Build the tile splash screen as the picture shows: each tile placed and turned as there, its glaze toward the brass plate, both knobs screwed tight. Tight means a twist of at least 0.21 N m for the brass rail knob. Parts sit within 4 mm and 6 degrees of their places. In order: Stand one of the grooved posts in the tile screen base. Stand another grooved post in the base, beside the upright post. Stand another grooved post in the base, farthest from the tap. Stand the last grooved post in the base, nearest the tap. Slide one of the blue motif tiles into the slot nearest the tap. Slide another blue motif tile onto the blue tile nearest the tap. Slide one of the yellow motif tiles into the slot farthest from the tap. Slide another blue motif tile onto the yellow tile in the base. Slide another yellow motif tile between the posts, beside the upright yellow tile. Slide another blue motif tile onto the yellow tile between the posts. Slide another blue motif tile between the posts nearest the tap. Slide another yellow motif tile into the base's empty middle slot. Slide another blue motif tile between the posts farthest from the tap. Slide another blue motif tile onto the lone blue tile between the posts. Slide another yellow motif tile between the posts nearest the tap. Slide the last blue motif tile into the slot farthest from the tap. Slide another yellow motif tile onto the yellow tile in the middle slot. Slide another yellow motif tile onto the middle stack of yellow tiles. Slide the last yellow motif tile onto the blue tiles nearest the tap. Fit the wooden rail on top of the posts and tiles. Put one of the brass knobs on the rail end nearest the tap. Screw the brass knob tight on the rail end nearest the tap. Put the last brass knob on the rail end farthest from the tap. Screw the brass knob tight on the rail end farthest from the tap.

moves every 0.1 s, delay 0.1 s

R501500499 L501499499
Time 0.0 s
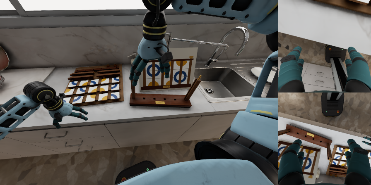C549 R512556319500600500406500467112t519434631i519566631m481566631r481434631e586511300 L413619306500600500594500533111t519566631i519434631m481434631r481566631e383572236 E480548

L501494499
L501486499
L500472499
L500458499
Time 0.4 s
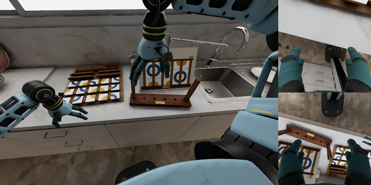C549 R513556319500600500406500467112t519434631i519566631m481566631r481434631e586511300 L413617306500600500594500533111t519566631i519434631m481434631r481566631e383571236 E480548

L500448499e498479509
L501442499e497469510
L501447499e496464507
L501456499e497468505
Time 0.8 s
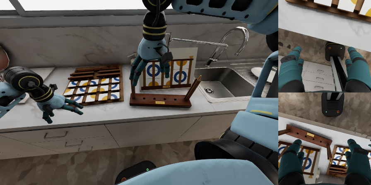C549 R513556319500600500406500467112t519434631i519566631m481566631r481434631e586511300 L413601306500600500594500533111t519566631i519434631m481434631r481566631e382566238 E480548

L501470499e499475505
L500483499
hold
hold
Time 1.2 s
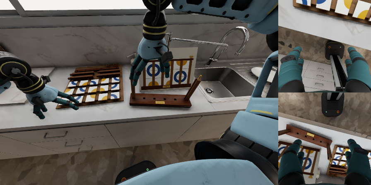C549 R513556319500600500406500467112t519434631i519566631m481566631r481434631e586511300 L413591306500600500594500533111t519566631i519434631m481434631r481566631e381556239 E480548

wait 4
L502499498
hold
hold
hold
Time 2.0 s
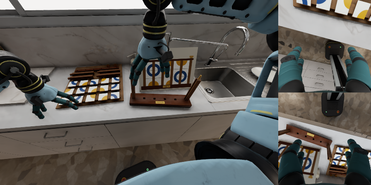C549 R513555319500600500406500467112t519434631i519566631m481566631r481434631e586511300 L413591305500600500594500533111t519566631i519434631m481434631r481566631e381556239 E480548

hold
L501500499
L503501499500499497500
L508502500501497493500
L514504500501494488500e498499495
L520505501501490483500e497499492
L526505502501486476500e496498489
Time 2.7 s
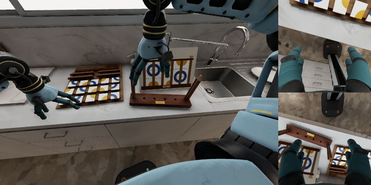C549 R513555319500600500406500467112t519434631i519566631m481566631r481434631e586511300 L415592306506600500593495535111t519566631i519434631m481434631r481566631e381556238 E480548

L531502504501482470500e495500485
L534497507500476464500e494501481
L535489511499469458500e494498480
L532479518497462452500e494500477
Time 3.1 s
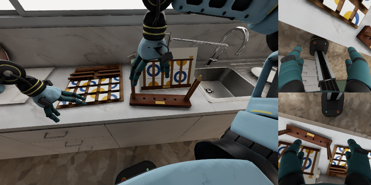C549 R513556319500600500406500467112t519434631i519566631m481566631r481434631e586511300 L425593307533594504581469550111t519566631i519434631m481434631r481566631e380556234 E480548

L523468526494454446500e494500474
L508459536491446441500e494499471
L484453546488439436500e494497468
L453452553484431432500e496499467
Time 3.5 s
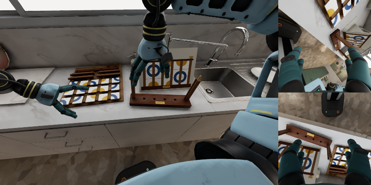C549 R513556319500600500406500467112t519434631i519566631m481566631r481434631e586511300 L435585314571566524526443578111t519566631i519434631m481434631r481566631e378556227 E480548

L416459555480424427500e496498463
L378475548477418423500e498499461
L343500530475412420500e500499460
L317530501473408418500e502500458
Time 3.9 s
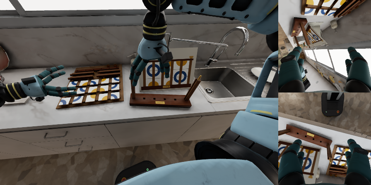C549 R513556319500600500406500467112t519434631i519566631m481566631r481434631e586511300 L415570333565520573430479568111t519566631i519434631m481434631r481566631e377555216 E480548

L309560465473405419500
L321576434474406429500
R501499499 L348577417470415450500
L384567417460437479500
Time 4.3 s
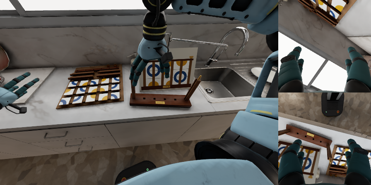C549 R513556319500600500406500467112t519434631i519566631m481566631r481434631e586511300 L356583331487522597424561476111t519566631i519434631m481434631r481566631e378555203 E480548

L417553426450465501500
L442540435442489512500
Re498500501 L457531440439506513500e497495521
L468523441439515509500e497494521
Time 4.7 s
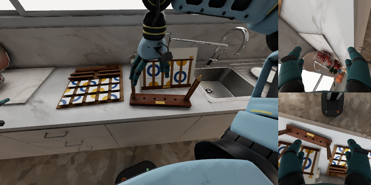C549 R513556320500600500406500467112t519434631i519566631m481566631r481434631e586511300 L322603306448562558460542419111t519566631i519434631m481434631r481566631e378554203 E480548

L477516443442522504500e497492521
Re500499500 L486510444446526498500e498492520
L493505448451529492500e500492519
L498500452456530487500e500492518
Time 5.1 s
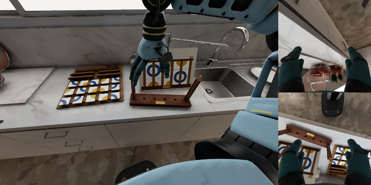C549 R513556319500600500406500467112t519434631i519566631m481566631r481434631e586511300 L313611287450584522442485420111t519566631i519434631m481434631r481566631e377553208 E480548

L503495456462531484500e500492517
L507491461467531482500e500491516
L510488465473530480500e500491515
L511486470477529480500e501491514
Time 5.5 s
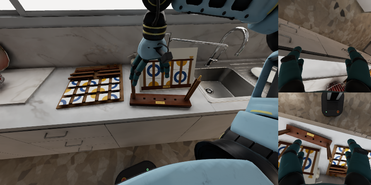C549 R513556319500600500406500467112t519434631i519566631m481566631r481434631e586511300 L313611272466594496417468455111t519566631i519434631m481434631r481566631e377550212 E480548

L512485474482527480500e500492514
L512485478486525481500e501493511
L512485482490522482500e501493510
L511487485492519484500
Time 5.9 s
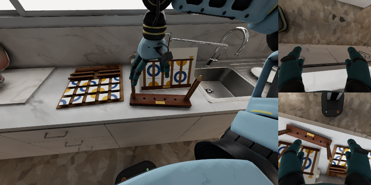C549 R513556319500600500406500467112t519434631i519566631m481566631r481434631e586511300 L316607263483597483402481489111t519566631i519434631m481434631r481566631e377547215 E480548

L510488489495515487500
L508490491496511490500
L506493494498508493500
L504495496
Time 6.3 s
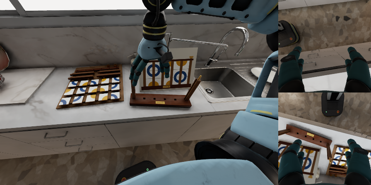C549 R513556319500600500406500467112t519434631i519566631m481566631r481434631e586511300 L319603259495598478400497508111t519566631i519434631m481434631r481566631e377546217 E480548

hold
hold
hold
hold
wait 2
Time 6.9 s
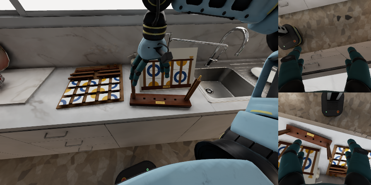C549 R513556319500600500406500467112t519434631i519566631m481566631r481434631e586511300 L320603258497597478401500512111t519566631i519434631m481434631r481566631e377546217 E480548

L503498499
hold
hold
L502499499
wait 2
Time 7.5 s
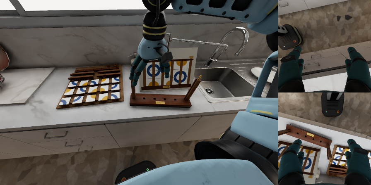C549 R513556319500600500406500467112t519434631i519566631m481566631r481434631e586511300 L320602258497597478401500512111t519566631i519434631m481434631r481566631e377546217 E480548

hold
B500502495
B499504488
B498508479
B497511472
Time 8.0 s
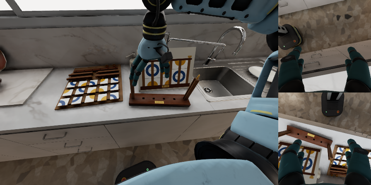C549 R512556319500600500406500467112t519434631i519566631m481566631r481434631e586511300 L320602258497597478401500512111t519566631i519434631m481434631r481566631e377546217 E480548

L501499499 B497514464
B497516456
B497519448
B496522442
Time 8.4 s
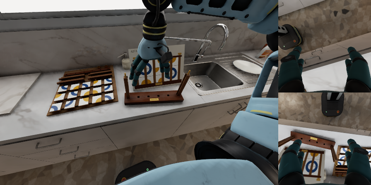C549 R512556319500600500406500467112t519434631i519566631m481566631r481434631e585511302 L320602258497597478401500512111t519566631i519434631m481434631r481566631e378546215 E480548

B495524436
B495526430
B495528425
B495530421
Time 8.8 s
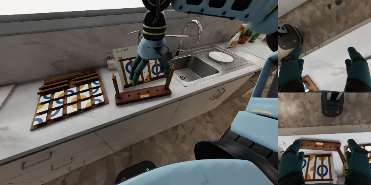C549 R512556319500600500406500467112t519434631i519566631m481566631r481434631e585511303 L320602258497597478401500512111t519566631i519434631m481434631r481566631e378546215 E480548

B495531418
B495532415
B495533413
B495533412
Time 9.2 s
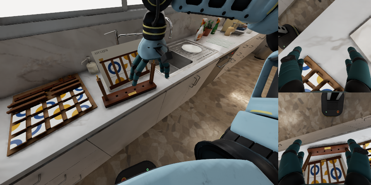C549 R512556319500600500406500467112t519434631i519566631m481566631r481434631e585511303 L320602258497597478401500512111t519566631i519434631m481434631r481566631e379546214 E480548

B494533412
B494533413
B495532414
B495531416
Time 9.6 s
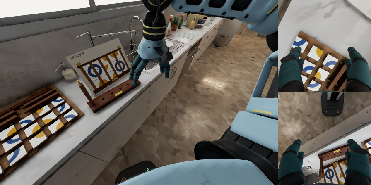C549 R513556319500600500406500467112t519434631i519566631m481566631r481434631e585511303 L320602258497597478401500512111t519566631i519434631m481434631r481566631e379546214 E480548

B495530419
B495529423
B495528427
B495526433
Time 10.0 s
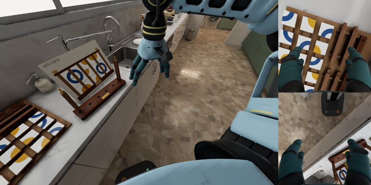C549 R513556320500600500406500467112t519434631i519566631m481566631r481434631e585511303 L320602259497597478401500512111t519566631i519434631m481434631r481566631e378546215 E480548

B496523439
B497520445
B497518451
B497515459
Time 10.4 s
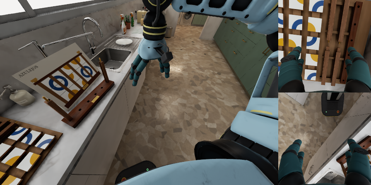C549 R513556320500600500406500467112t519434631i519566631m481566631r481434631e586511300 L321603259497597478401500512111t519566631i519434631m481434631r481566631e377546218 E480548

B497512467
B498509475
B498507483
B499504492
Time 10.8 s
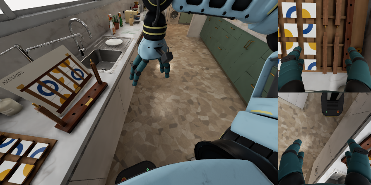C549 R513556319500600500406500467112t519434631i519566631m481566631r481434631e586511301 L321602259497597478401500512111t519566631i519434631m481434631r481566631e378546217 E480548

hold
hold
hold
hold
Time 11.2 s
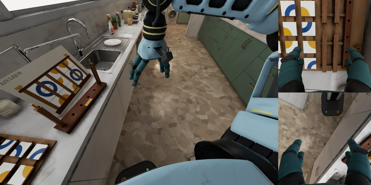C549 R513556319500600500406500467112t519434631i519566631m481566631r481434631e586511300 L320602258497597478401500512111t519566631i519434631m481434631r481566631e377546217 E480548

hold
hold
E511500
E536500
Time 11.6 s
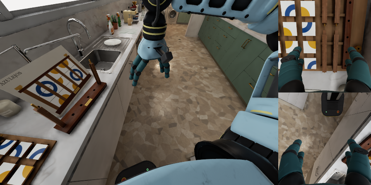C549 R513556319500600500406500467112t519434631i519566631m481566631r481434631e586511300 L320602259497597478401500512111t519566631i519434631m481434631r481566631e377546217 E480548

E570500
E603501
E627501
E636501
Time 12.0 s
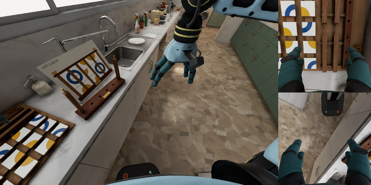C549 R538556313500600500400500495112t519434631i519566631m481566631r481434631e603511273 L336602309491597479408500540111t519566631i519434631m481434631r481566631e379546253 E497549

E629500
E606500
E571500
hold
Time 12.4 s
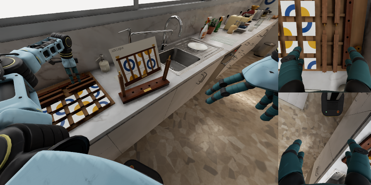C549 R574556284500600500411500545112t519434631i519566631m481566631r481434631e611511218 L397602381482597486440500580111t519566631i519434631m481434631r481566631e407546311 E526549

hold
hold
hold
hold
hold
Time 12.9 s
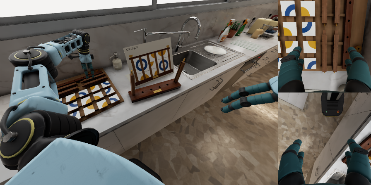C549 R579556278500600500415500553112t519434631i519566631m481566631r481434631e610511208 L411602389481597488447500585111t519566631i519434631m481434631r481566631e414546319 E531549

L499508497t500498500i500502500m500502500r500498500
L497517495t500488500i500512500m500512500r500488500
L495526494500499500500t500488500i500512500m500512500
L493529493t500489500i500511500m500511500r500489500
L494526494t500489500i500511500m500511500r500489500
